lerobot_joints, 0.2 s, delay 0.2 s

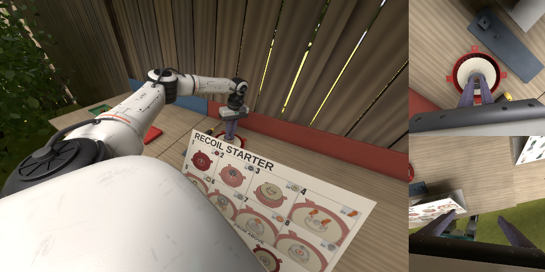R joints 138 29 -108 89 -50 98 -123, 418 -138 364, 0 0 -100, 0 -100 0, 128. L joints 95 51 -106 63 -82 81 -98, 548 437 68, -2 1 -100, -94 33 2, 16. Torso joints 378. Base. Head 54 39. Camera 120 69 518, 45 63 -63, 81 -59 0
{"right_j1.pos": 137.6, "right_j2.pos": 29.3, "right_j3.pos": -107.6, "right_j4.pos": 89.3, "right_j5.pos": -49.5, "right_j6.pos": 98.4, "right_j7.pos": -123.4, "right_grip.pos": 100, "left_j1.pos": 94.8, "left_j2.pos": 51.3, "left_j3.pos": -106.2, "left_j4.pos": 63.4, "left_j5.pos": -82.0, "left_j6.pos": 81.5, "left_j7.pos": -98.1, "left_grip.pos": 12, "t1.pos": 378.3, "forward.pos": 0.0, "left.pos": 0.0, "turn_left.pos": 0.0, "pan.pos": 54.1, "tilt.pos": 39.2}

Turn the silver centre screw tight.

{"right_j1.pos": 137.6, "right_j2.pos": 29.3, "right_j3.pos": -107.6, "right_j4.pos": 89.3, "right_j5.pos": -49.5, "right_j6.pos": 98.4, "right_j7.pos": -123.4, "right_grip.pos": 100, "left_j1.pos": 94.8, "left_j2.pos": 51.4, "left_j3.pos": -106.2, "left_j4.pos": 63.4, "left_j5.pos": -82.0, "left_j6.pos": 81.5, "left_j7.pos": -98.1, "left_grip.pos": 0, "t1.pos": 378.3, "forward.pos": -0.2, "left.pos": 0.0, "turn_left.pos": 0.0, "pan.pos": 54.1, "tilt.pos": 39.2}
